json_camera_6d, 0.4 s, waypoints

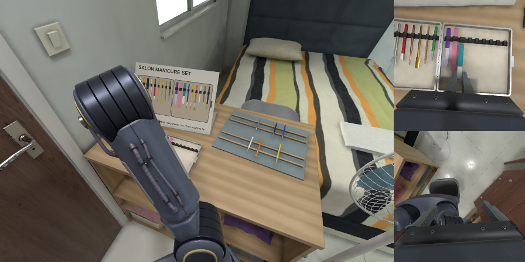R 349 394 80, 0 72 70, 39 64 -66, 110. L -153 107 790, 15 39 91, 93 27 -27, 11. Base. Head 67 44. Camera 660, 0 -72 -70
{"right": {"position": [0.349, 0.394, 0.080], "rotation": [0.922, -0.269, 0.278, 0.387, 0.645, -0.659], "gripper": 0.110}, "left": {"position": [-0.153, 0.107, 0.790], "rotation": [0.346, -0.879, 0.326, 0.927, 0.266, -0.265], "gripper": 0.011}, "base": [0.000, 0.000, 0.000], "head": [1.174, 0.773]}

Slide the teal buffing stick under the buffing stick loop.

{"right": {"position": [0.350, 0.393, 0.080], "rotation": [0.922, -0.268, 0.279, 0.387, 0.645, -0.659], "gripper": 0.110}, "left": {"position": [-0.152, 0.109, 0.792], "rotation": [0.346, -0.879, 0.327, 0.927, 0.266, -0.265], "gripper": 0.000}, "base": [0.000, 0.000, 0.000], "head": [1.173, 0.773]}
